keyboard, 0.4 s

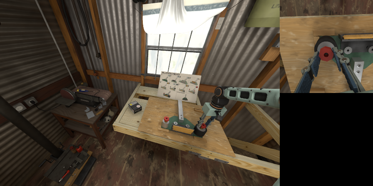R 446 561 404, 1 100 2, -100 0 6, 38. Base. Camera 689, 0 58 81, 100 0 0

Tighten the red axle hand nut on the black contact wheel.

> a1 r1 e47 j1 x12
